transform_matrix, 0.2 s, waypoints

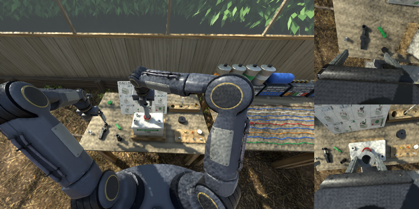R 466 70 327, 21 -2 -98, -4 -100 1, 50. L 439 417 195, 0 0 -100, 0 -100 0, 110. Base. Head 0 49. Camera 51 2 798, 66 0 -75, 0 -100 0
right matrix: 0.978 -0.037 0.207 0.466 -0.034 -0.999 -0.018 0.070 0.208 0.010 -0.978 0.327; gripper: 0.050
left matrix: 1.000 0.000 -0.001 0.439 0.000 -1.000 -0.002 0.417 -0.001 0.002 -1.000 0.195; gripper: 0.110
base: 0.000 0.000 0.000
head: 0.000 0.851

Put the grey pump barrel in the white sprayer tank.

right matrix: 0.977 -0.036 0.210 0.466 -0.036 -0.999 -0.006 0.069 0.210 -0.002 -0.978 0.279; gripper: 0.045
left matrix: 1.000 0.000 0.000 0.439 0.000 -1.000 -0.001 0.416 0.000 0.001 -1.000 0.195
base: 0.000 0.000 0.001
